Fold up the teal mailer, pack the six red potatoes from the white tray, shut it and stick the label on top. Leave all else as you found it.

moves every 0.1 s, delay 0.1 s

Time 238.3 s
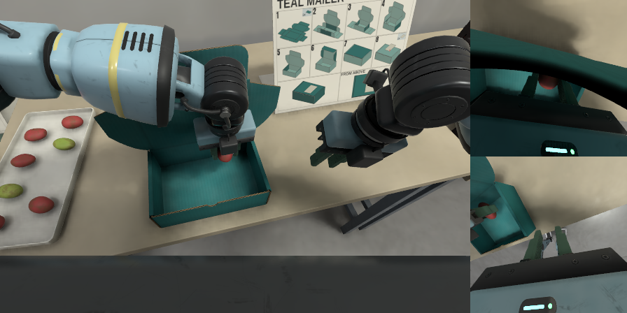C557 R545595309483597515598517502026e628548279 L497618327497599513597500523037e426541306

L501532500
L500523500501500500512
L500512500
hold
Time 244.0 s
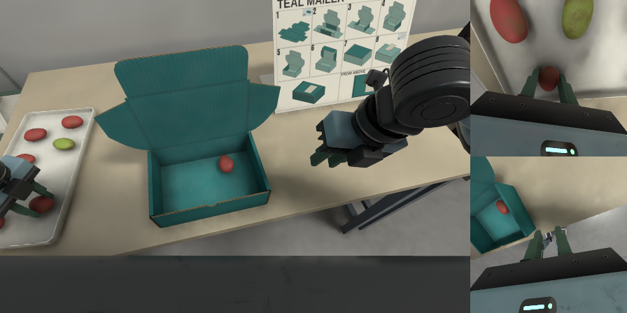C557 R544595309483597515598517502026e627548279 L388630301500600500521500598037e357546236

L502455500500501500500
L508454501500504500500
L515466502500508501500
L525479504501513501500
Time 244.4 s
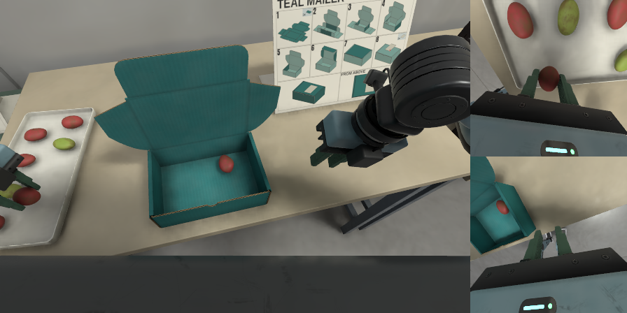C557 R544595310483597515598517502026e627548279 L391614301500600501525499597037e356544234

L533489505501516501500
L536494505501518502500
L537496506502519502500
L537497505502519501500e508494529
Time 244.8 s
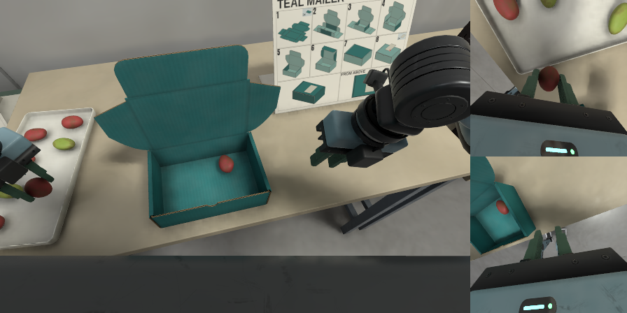C557 R544595309483597515599517502026e627548279 L405609303497600503548499588037e358543244

L537496505502519501500
L538495505502519501500
L538496505501519502500
L537497505502519502500
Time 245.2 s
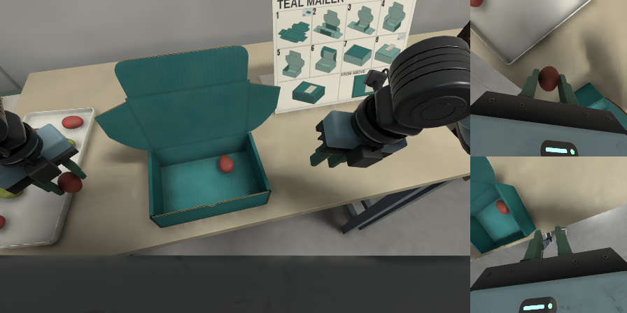C557 R544595310483597515599517502026e627548279 L422607305496600507572498570037e363541258

L537497505502519501500e517493532
L538496505502519501500
L538495506502518501500
L538497507501517501500
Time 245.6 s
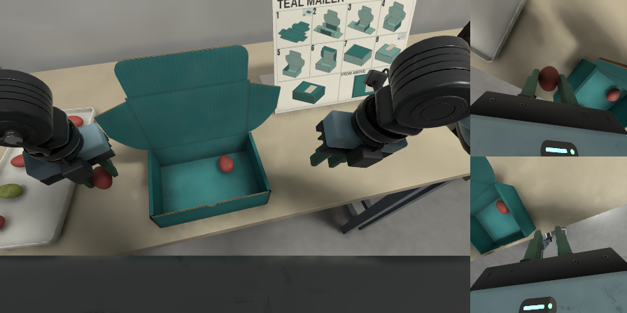C557 R545595309483597515599517502026e627548279 L438606308496599511589498546037e372538272

L539498508501516501500
L542498511501513501500e534495535
L544499515501509501500e539494535
L546500518501505500500
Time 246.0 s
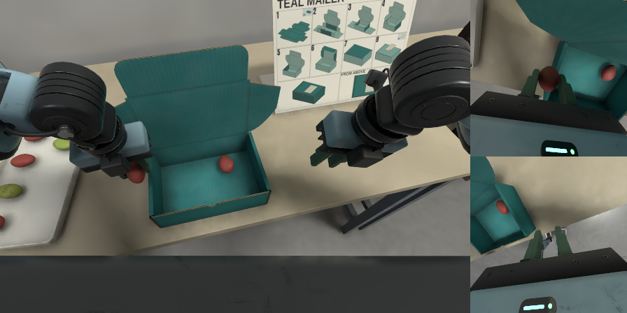C557 R545594309483597515599517502026e627547279 L456605312497599513597500526037e387536288

L548501521501503500500
L549503522
L547502521
L529501513
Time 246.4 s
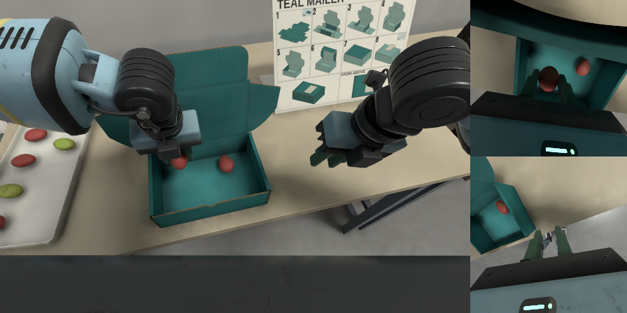C557 R544595310483597515599517502026e627548279 L477606321497599513597500522037e407538300

L510500505
hold
hold
L499500500
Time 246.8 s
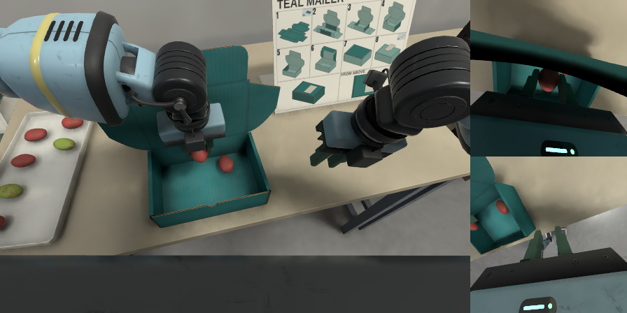C557 R545595310483597515599517502026e628548279 L483606323497599514597500522037e409538301

hold
L499510500
L499529500e504512502
L500541500
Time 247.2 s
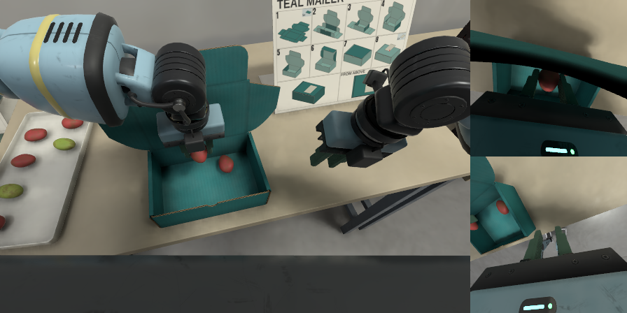C557 R544595310483597515598517502026e627548279 L482609323497599514597500522037e410541301

L501541500
L500534500
L500527500
L500518500500500500512
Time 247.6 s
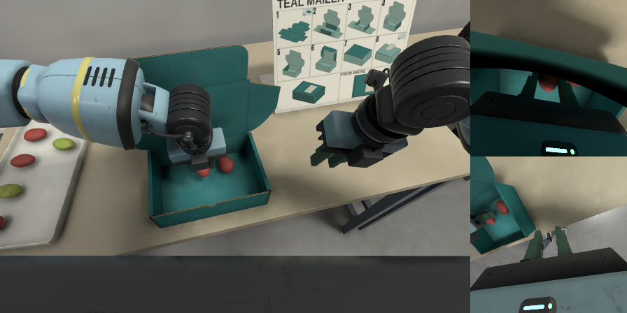C557 R544595309483597515598517502026e627548279 L482626323497599514597500522037e412549302

L500508500
hold
hold
L500487500
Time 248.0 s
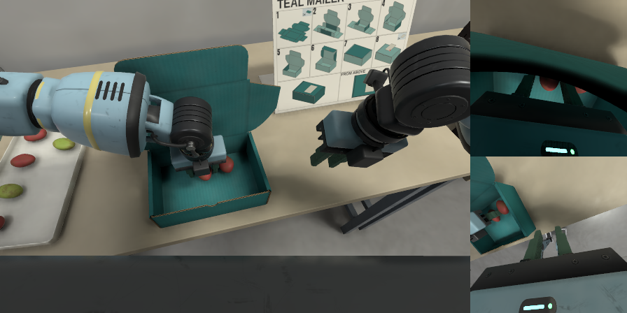C557 R544595309483597515598517502026e627548279 L482629323497599513597500522049e412550302

L500465500
L497452499
L492453496
L483464492e480477491
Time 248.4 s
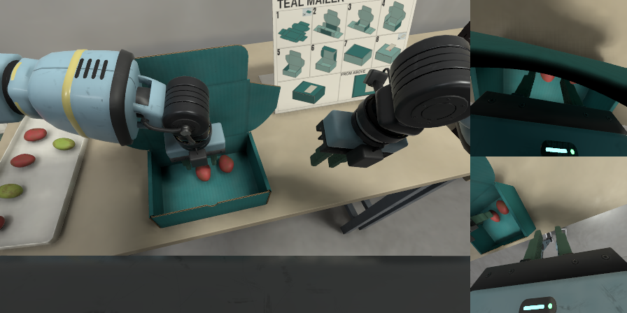C557 R544595309483597515598517502026e627548279 L481614323497599514597500522049e408541301

L471477487e472483486
L461488483
L454495480
L451497480
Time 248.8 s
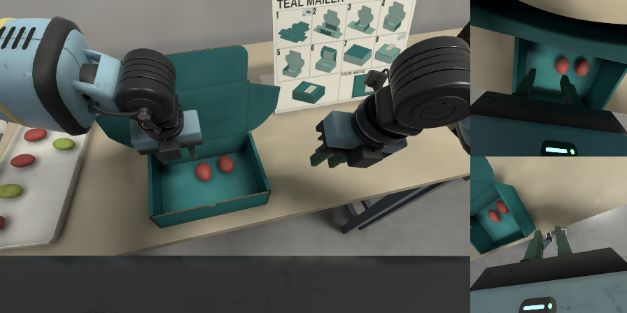C557 R544595309483597515598517502026e627548279 L468605317497599514597500522049e392536292

L450498480
L449498483
L448499486e460500454
L448499488499499500500
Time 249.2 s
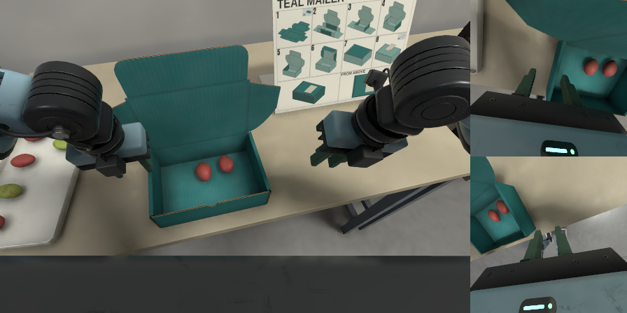C557 R544595309483597515598517502026e627548279 L445604309497599514597500522049e373537273

L449499490
L451500493500497500500
L455500496500495500500
L461500499499492500500
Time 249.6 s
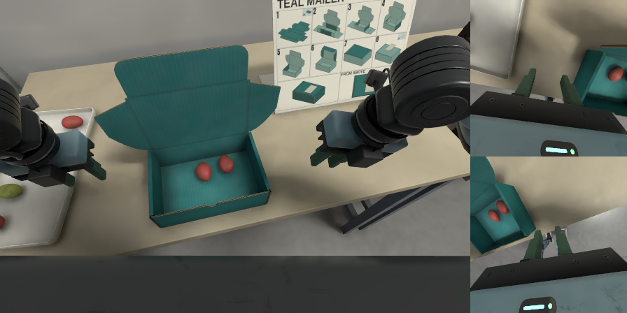C557 R545595309483597515598517502026e628548279 L423603305497599514597499526049e361540251

L466500502499489500500
L472501505499487499500
L476502508499484499500
L479502511499482499500
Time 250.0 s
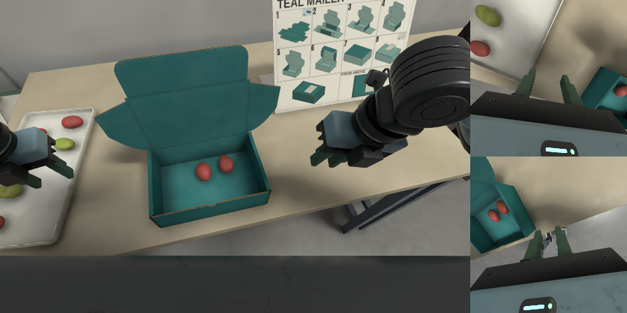C557 R544595309483597515598517502026e627548279 L409604306496599512591498542049e358542243

L481501511500481499500
L481501511500481499500
L481502511499481499500
L481502511499482499500
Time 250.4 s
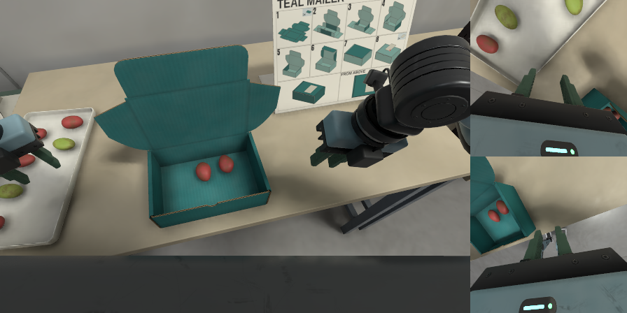C557 R544595309483597515598517502026e627548279 L400604311495599509575497566049e358542243

L481502511499482499500
L481501511499481499500e500497503
L481501511500481499500e501496504
L481502511500482499500
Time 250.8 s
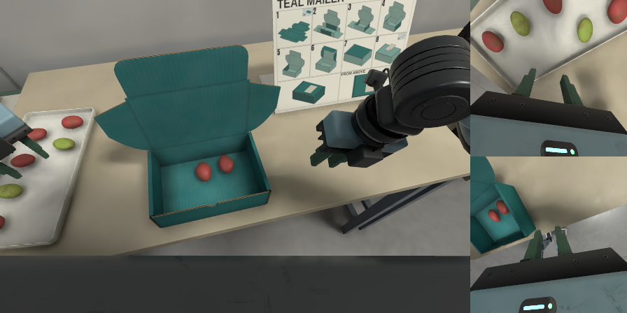C557 R544595309483597515598517502026e627548279 L392605316495600506553497585049e359541244

L481502510499482498500
L481502511499481498500
L481502511500481499500
L482502511500482499500
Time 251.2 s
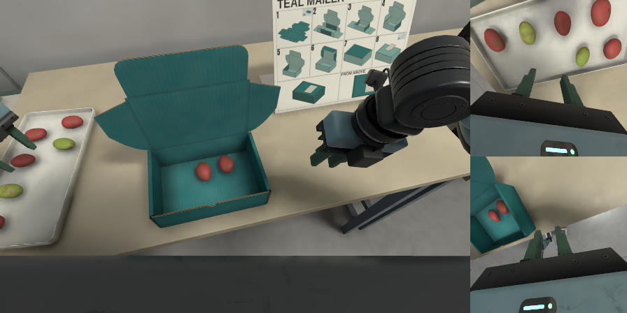C557 R544595309483597515598517502026e627548279 L383606321497600504527497596049e359541246

L481501511499482499500
L481501511499481499500
L482502511499481499500
L481502511499482499500
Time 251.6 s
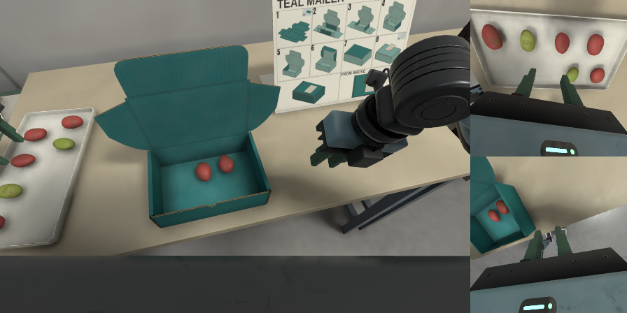C557 R544595309483597515598517502026e627548279 L375607325498600502499498600049e360541250

L481502511499482499500
L483506510500483499500
L486514508500485499500
L490515505500490500500
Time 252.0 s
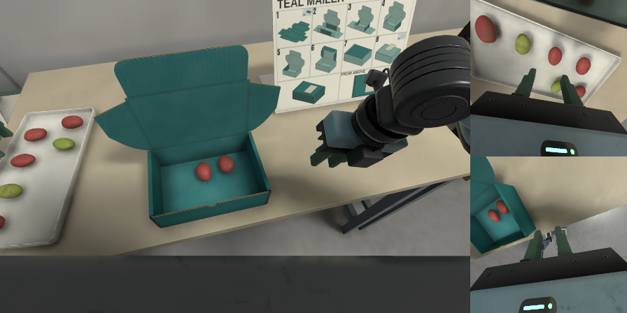C557 R544595309483597515598517502026e627548279 L367609330500600500472500596049e362542254

L496508503
hold
hold
hold
